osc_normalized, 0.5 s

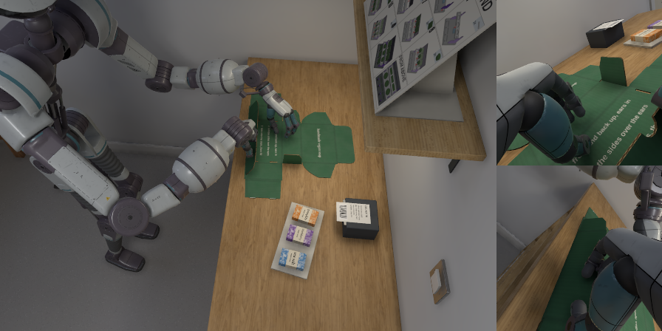R 640 178 905, 28 6 -96, -18 98 1, 24, tips 23 28 133, 25 90 135, 8 54 93. L 731 299 888, 19 -26 -95, -93 25 -26, 31, tips 21 -34 152, 30 -86 155, 6 -87 154. Base. Camera 916 -831 2220, -16 56 -81, 96 28 0

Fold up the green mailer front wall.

[-0.020, -0.044, 0.172, 0.145, 0.104, -0.181, 0.58, 0.008, 0.000, 0.000, -0.001, -0.007, -0.003, 0.000, 0.000, 0.000, 0.000, -0.006, 0.007, 0.000, 0.000, 0.000, 0.10, 0.005, 0.023, -0.002, 0.000, 0.000, 0.000, 0.000, 0.000, 0.000, 0.000, 0.000, 0.000]
